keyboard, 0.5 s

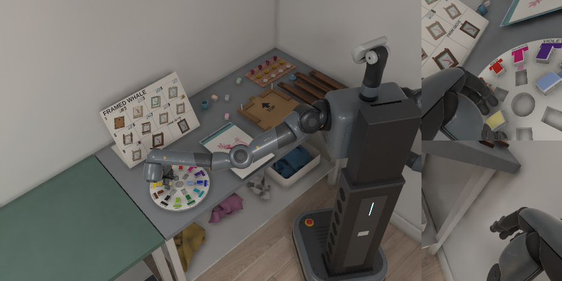R 626 1523 1422, -1 100 1, 28 -1 96, 96, tips 17 -13 122, 29 106 123, 6 107 125, -18 107 121. L -326 1420 1125, 1 100 -1, -5 -1 -100, 37, tips 16 -20 123, 26 -74 124, 6 -71 125, -13 -41 62. Base. Camera 2252, -7 72 69, 100 10 0

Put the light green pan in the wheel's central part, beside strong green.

L> d5 r30 w18 q1 index 0 1 0 middle 0 -2 0 ring 0 0 2
